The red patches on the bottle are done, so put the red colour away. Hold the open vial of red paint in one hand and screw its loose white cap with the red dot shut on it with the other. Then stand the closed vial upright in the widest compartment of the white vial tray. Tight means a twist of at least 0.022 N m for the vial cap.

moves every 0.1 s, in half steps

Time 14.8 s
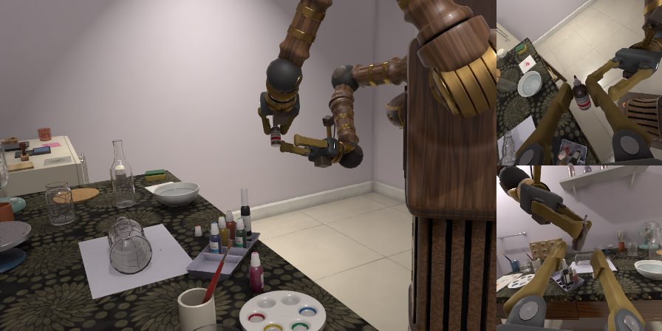C514 R521554517419469451442539572042e580521599 L513545517492564576600507504023e558446451

L506498501502500499500
hold
hold
hold
hold
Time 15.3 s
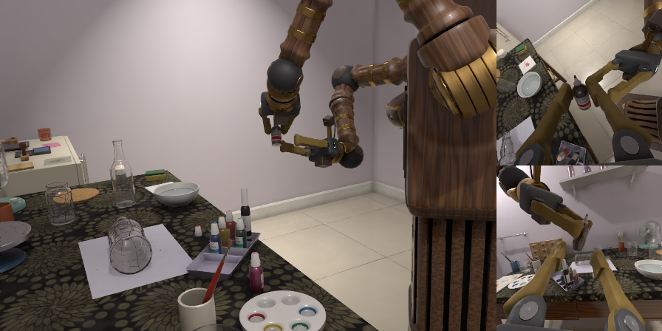C514 R521554517419469451442539572042e580521599 L514545517493564577600506504023e558446450

hold
R505498497 L506500499
hold
hold
L504500500
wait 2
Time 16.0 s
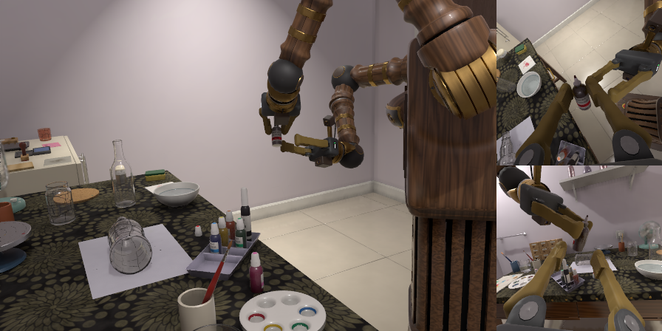C514 R521554517419469451442539572042e580521599 L514545517493564577600506504023e558446451

R486492485499500503500
R468486475
R457482468
R458482470
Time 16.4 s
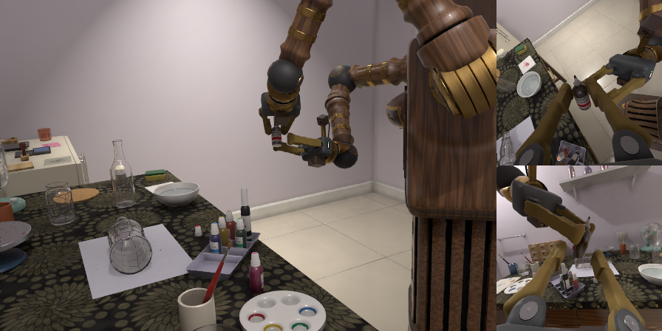C514 R516552513419468451442538571042e577521596 L514545517493564577600506504023e558446451

R469486477
R482490485500500500476
R492494491
R500496496
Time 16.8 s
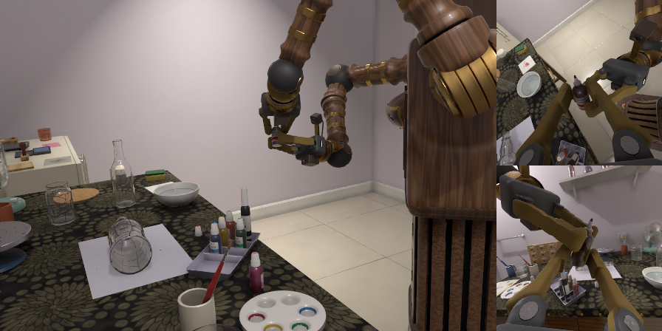C514 R512551511419468451442539571023e574520593 L514545517493564577600506504023e558446451

hold
L504500500500500500513
hold
R503498498500500500495
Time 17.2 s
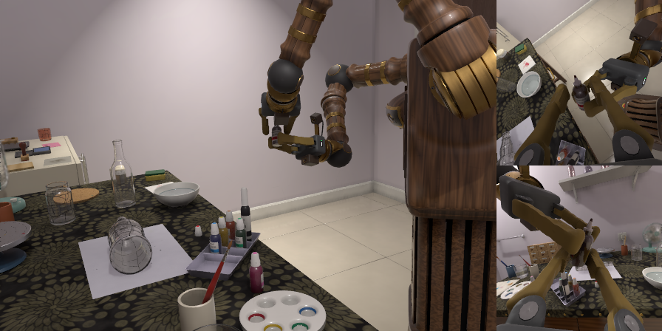C514 R512551511419468451442539571022e574520593 L514545517493564577600506504036e558446451

hold
L505496497
L505488485
L504476469
L491470447492498498500
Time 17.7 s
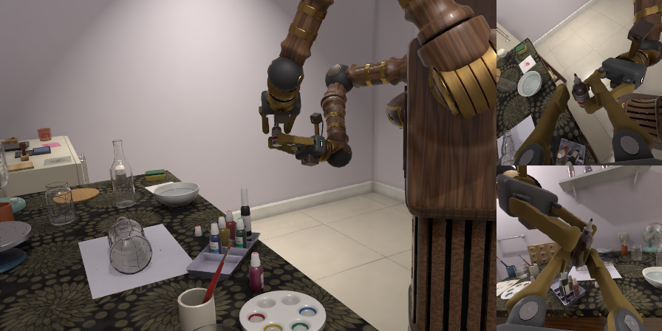C514 R512551511419468451442539571022e574520593 L514544516493564577600506504036e559445449

R504500500503500501500 L470472432482496497500
R506502501507498500500 L438496433466494495500
R508506505514498501500 L414522445455492492500e470540570
R511514510525496499500 L399546459449490489500e444564584
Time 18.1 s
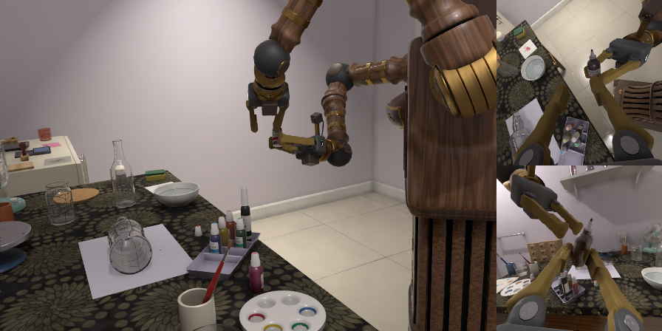C514 R512551511419469449441536572022e574519594 L505542504493576565600504506036e562444450

R513520513535496500500 L395554466447488490500e425580577
R516524514541494498500 L394558469447488490500e414594570
R517524516546494498500 L394560469448488492500e408610568
R518524517546494498500 L396562472448488492500e401624561
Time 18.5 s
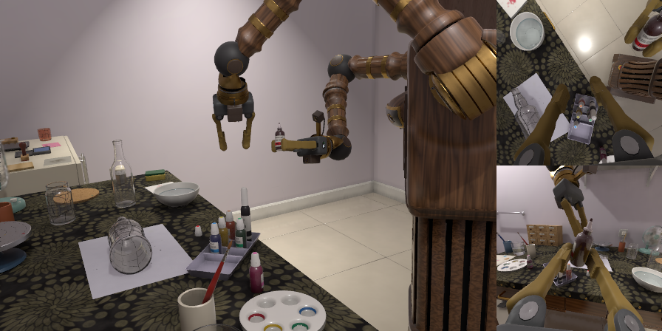C514 R514555514421483442439519577022e577511597 L485552498495592538599500512036e552455461

R518524517544494499500 L401566472448490492500e396640548
R513520513537494499500 L406572473451490493500e395658539
R511514510527496498500 L418582473456490494500e402678535
L444598481467492497500
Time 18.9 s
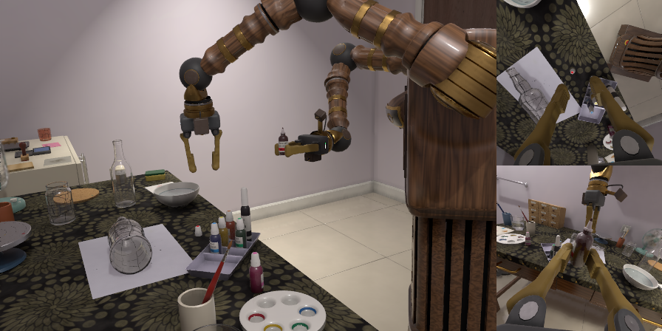C514 R516559517422496437437503578022e579503598 L469562494498599512599499517036e538475468

R506504501507498500500 L470606490479496496500
L493594497
L503572498
L508542498
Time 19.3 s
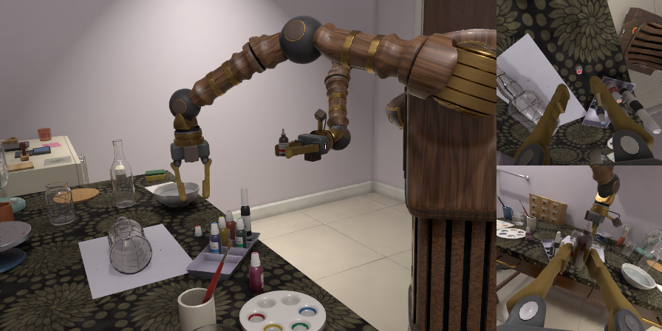C514 R517560517423500436436500577022e580502598 L462580493501600500598499520036e532492471

hold
hold
L509498499
hold
hold
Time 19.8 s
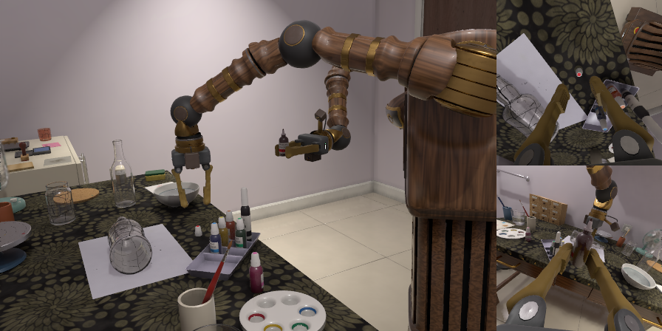C514 R517560517423500436436500577022e580502598 L463583493500600500598500520036e532493471

hold
L507530496
L507562496501500502500
R503498498 L509582495
L507576496
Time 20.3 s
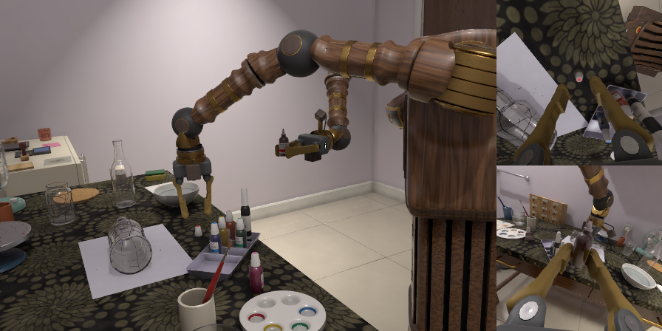C514 R517560517423500436436500577022e580502598 L462591492500600500598500520036e530499471

L509558495
L508542498
L508526498
L508512498
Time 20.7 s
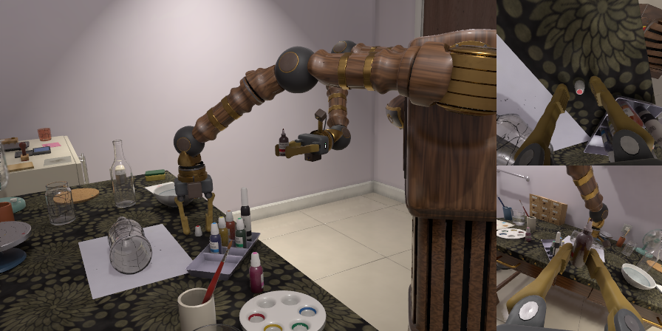C514 R517559517423500436436500577022e580502598 L462600492500600500598500520036e529506471

L510504496
hold
hold
L510496496500500500464
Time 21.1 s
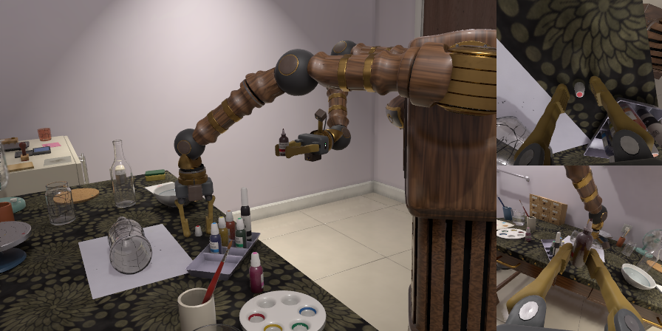C514 R517559517423500436436500577022e580502598 L462602492500600500598500520036e529507471

hold
hold
hold
L508494498
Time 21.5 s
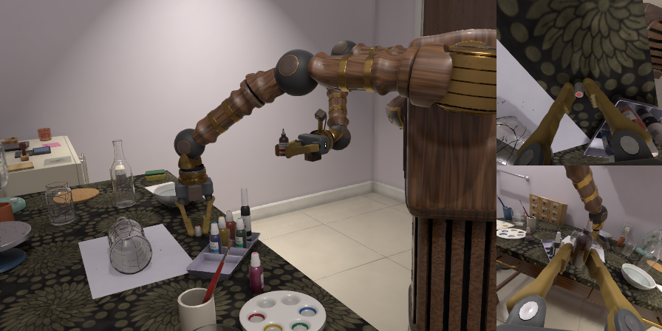C514 R517559517423500436436500577022e580502598 L462602492500600499598500520014e529507471

L510484496
L511468495
L514440496
L517414497503498501500
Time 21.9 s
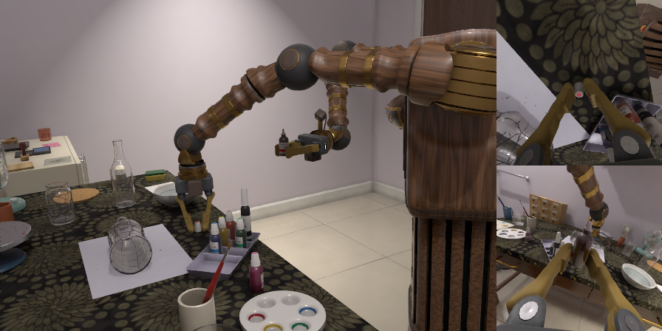C514 R517559517423500436436500577022e580502598 L463599492500600500598500520014e530503472

L518392496503496501500e505452492
R502498496 L520378495502494499500e502446485
R501498486 L520374495e499448475
R494498471 L520372495499496498500e502452473
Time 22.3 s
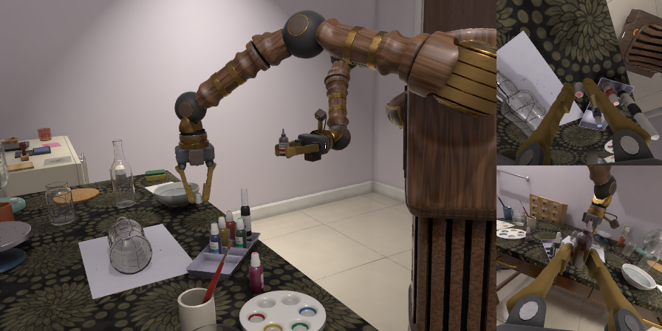C514 R517559517423500436436500577022e579502597 L465580492499600500598501522014e534487471

R486498443 L526374493500496500500e504450472
R476498416502502499500 L534376491500494500500e511448472
R470498394 L548382487500492500500e518442472
R467498382 L562392483501492497500e528442476
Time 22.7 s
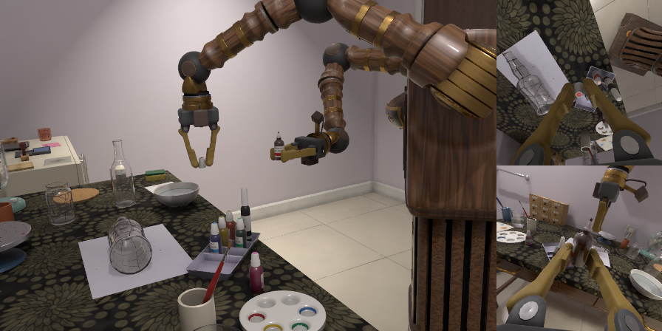C514 R512559504423500437437500577022e570504589 L470556490499600500597501526014e541470467

R465498378502500499500 L582406480501490497500e542440484
R467498382 L599424477501488497500e556440492
R474496404502500499500 L611440474500488500500e565444495
R483496431 L617454473500488500500e569452498
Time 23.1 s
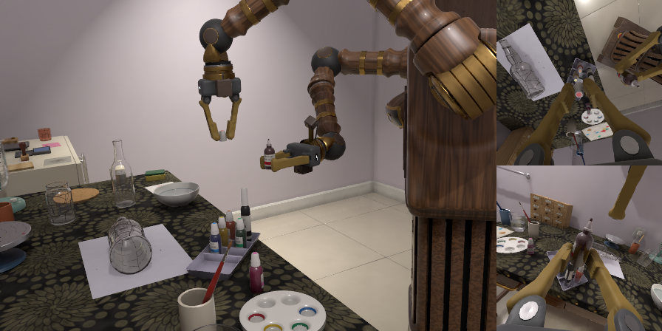C514 R506559485423501437437499577022e560506572 L485542486498600500595501532014e556454464

R493498462 L615474474e561466500
R499498484 L606492474499494498500e548478501
L582506480
L557510486
